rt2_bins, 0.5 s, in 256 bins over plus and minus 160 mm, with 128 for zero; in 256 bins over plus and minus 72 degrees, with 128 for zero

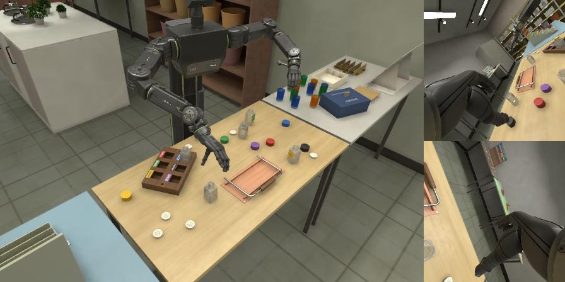R 720 -273 230, 37 -26 -89, 82 54 18, 81, tips 13 -10 103, 18 89 104, 3 90 105, -11 90 102, -24 88 86. L 398 361 252, 38 -32 -86, -66 56 -50, 54, tips 12 -6 104, 17 -72 105, 3 -73 106, -11 -73 102, -23 -75 92. Base. Camera 1406 -689 970, -68 40 -61, 49 87 2

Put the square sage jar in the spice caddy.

0 108 137 101 147 151 108 0 128 128 128 128 128 128 128 128 128 128 128 128 128 128 128 128 128 128 128 128 128 84 128 128 128 128 128 128 128 128 128 128 128 128 128 128 128 128 128 128
